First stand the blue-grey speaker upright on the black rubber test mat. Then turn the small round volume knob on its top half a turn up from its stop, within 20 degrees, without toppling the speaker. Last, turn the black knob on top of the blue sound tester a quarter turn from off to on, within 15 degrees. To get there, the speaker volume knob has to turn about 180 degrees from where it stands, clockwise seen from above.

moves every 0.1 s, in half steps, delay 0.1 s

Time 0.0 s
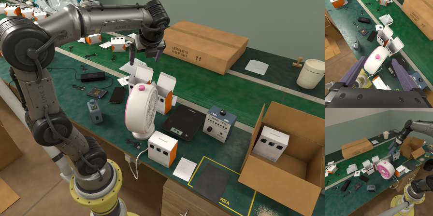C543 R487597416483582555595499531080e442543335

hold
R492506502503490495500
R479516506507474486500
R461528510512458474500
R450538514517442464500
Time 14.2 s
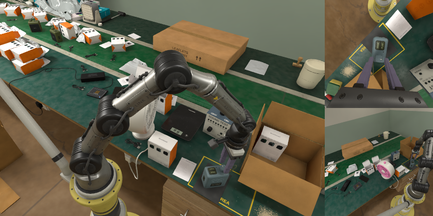C543 R564673357500600500484500599033e508565349

R500510500
hold
hold
R500500500500500500467
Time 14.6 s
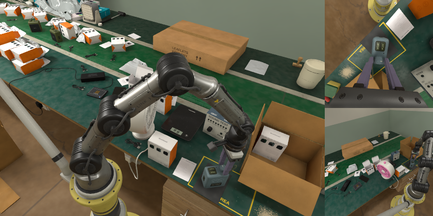C543 R564676357500600500484500599033e509566349

hold
hold
hold
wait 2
R502502499500516500500
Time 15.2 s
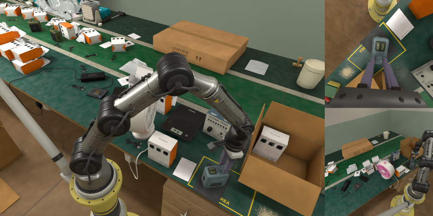C543 R564676357500600500484500599024e509566349

R502502499500538500500
R500502500500568500500
R500502500498596501500
R500502500498608501500
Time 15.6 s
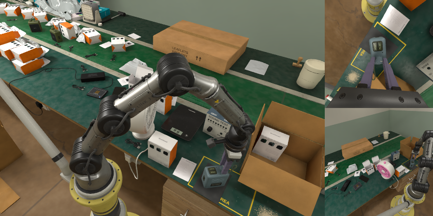C543 R564676356500600500512500599024e509566349

R500502500500608500500
R500502500500610500500
R500502500498608501500
R500502500498590501500
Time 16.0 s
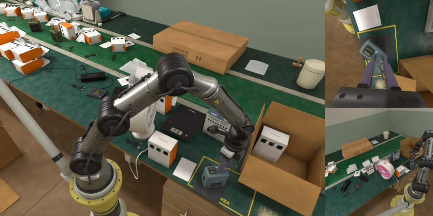C543 R564676357500600500581500559024e509566349

R500502500500570500510
R500502500500540500509
hold
R500502500500502500500
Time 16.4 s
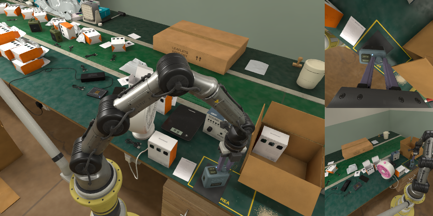C543 R564676357500600500599500511024e509566349

hold
hold
hold
R500500500
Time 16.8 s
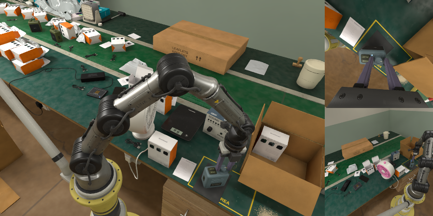C543 R564676357500600500600500510033e509566349

R500500500500496500500
R500498500500482500500
R500498500500464500500
R500498500500434500500
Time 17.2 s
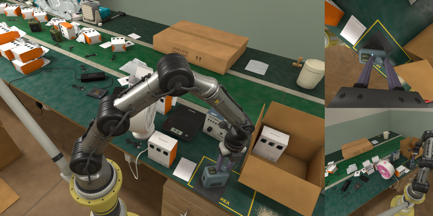C543 R564676357500600500598500519033e509566349

R500498500500406500500
R500500500500394500500
R500500500500390500500
R500500500500390500500
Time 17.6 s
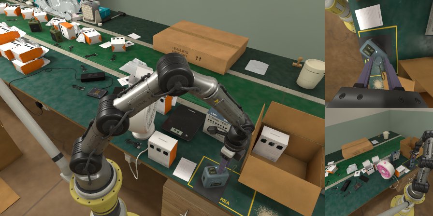C543 R564676357500600500563500578033e509566349

R500500500500394500500
R500500500500410500500
R500500500500430500500
R500500500500460500500
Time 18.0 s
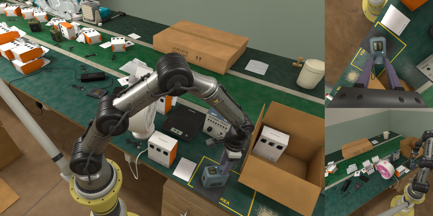C543 R564676357500600500496500600033e509566349

hold
R500500500500498500500
R500500500500500500467
hold
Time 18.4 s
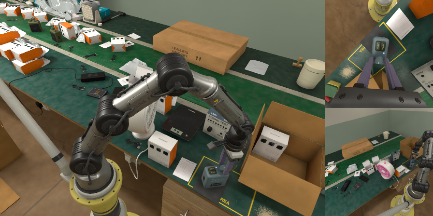C543 R564676357500600500484500599033e509566349

hold
hold
R500500500500504500500
R500502500500516500500
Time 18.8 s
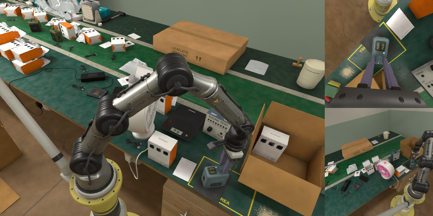C543 R564676357500600500484500599024e509566349

R500502500500536500500
R500502500500568500500
R500502500500594500500
R500502500500606500500
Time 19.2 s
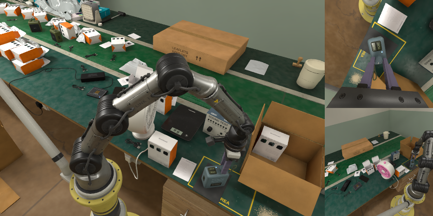C543 R564676356500600500522500598024e509566349

R500502500500610500500
R500502500500610500500
R500502500500606500500
R500502500500592500500
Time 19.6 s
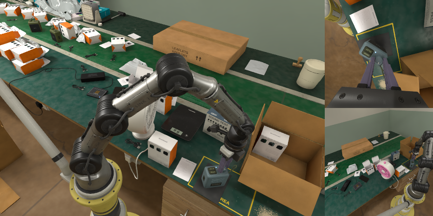C543 R564676356500600500586500551024e509566349

R500502500500572500510
R501502502500540500500
hold
R500502500500502500500
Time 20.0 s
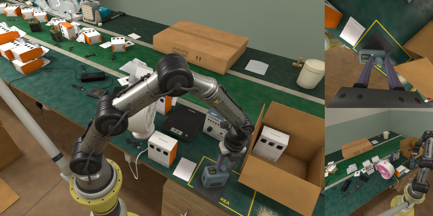C543 R564676357500600500599500510034e509566349

hold
hold
hold
R500472500
R502442506500498500500
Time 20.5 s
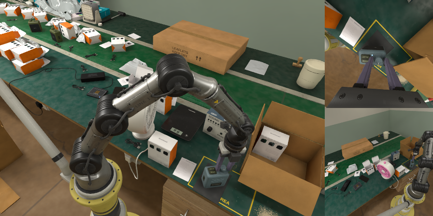C543 R564677356500600500600500510034e509567349

R506418523500494500500
R509412547500488500503
R514434583500478500500
R518466611500470500503
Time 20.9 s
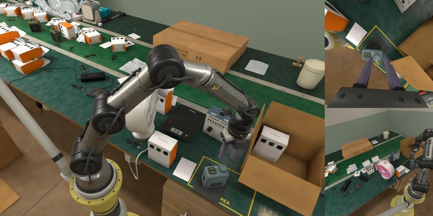C543 R565661362500600500599500514036e503561350

R519492625501468502500
R522504629500466500504
R522508629500466500500
R522508627502468499500
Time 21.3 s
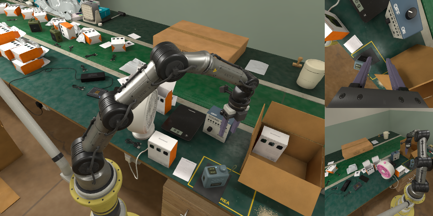C543 R570657388500600499593500538043e507567363

R519508623502472499500
R519508615500474500500
R515506595500478500500
R511506572502484499500
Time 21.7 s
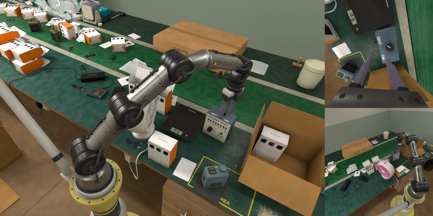C543 R574658415500600499582501557043e513580379

R507502540
hold
hold
hold
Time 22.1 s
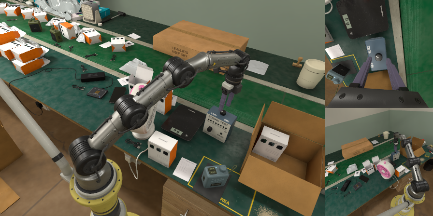C543 R576659424500600500578500563043e515588385

hold
hold
R502508499
R502516499500500500494
R501524498
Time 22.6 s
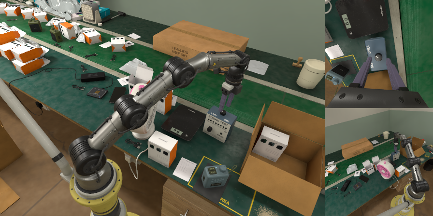C543 R576660424500600500578500563043e515588384

R503526497500500500490
R503524497
R502520499
R500510500
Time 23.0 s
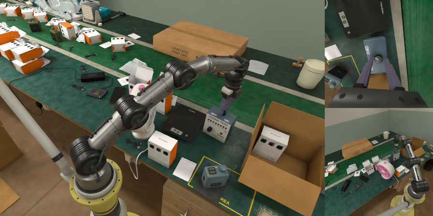C543 R577665424500600500578500563033e516589385

hold
R500500500
R500500500500500500467
R500500500
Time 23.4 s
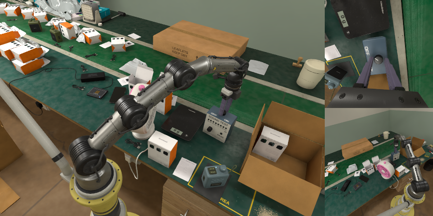C543 R577666424500600500578500563033e516590385

hold
hold
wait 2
R500500500500474500500
R500500500500444500500
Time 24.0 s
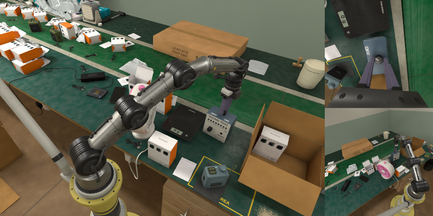C543 R576666424500600500578500563026e516589385

R500500500500418500500
R501500502500402500500
R501500502498394501500
R500500500498392501500
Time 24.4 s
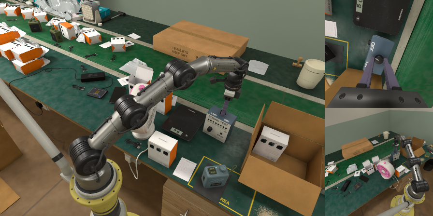C543 R576666424500600500532500595026e516589385

R500500500500392500500
R499500498500398500500
R499500498498422501500
R499500498498450501518
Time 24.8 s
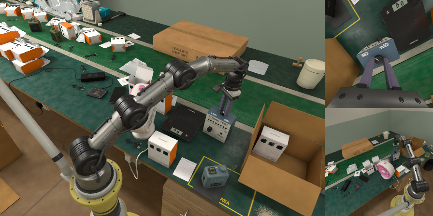C543 R576666424500600500448500585026e516590385

R501500498500476500500
hold
hold
R498500501498500501500
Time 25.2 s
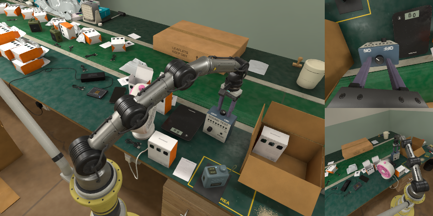C543 R577666424500600501435500576044e517590384

hold
hold
hold
R498482499
R495462497501500498511
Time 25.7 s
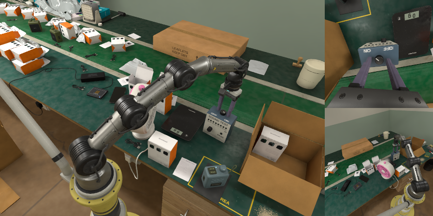C543 R576666424500600500435500576044e517590385

R492448494509500487500
R487448491517500477511
R484450488521500470500
R479456485522500467510
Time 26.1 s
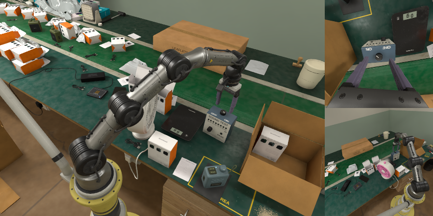C543 R575656423509599506435501576065e509577380

R475462484522500467500
R473466483522500467505e429428453
R475474486517500473500
R482482488514500482500
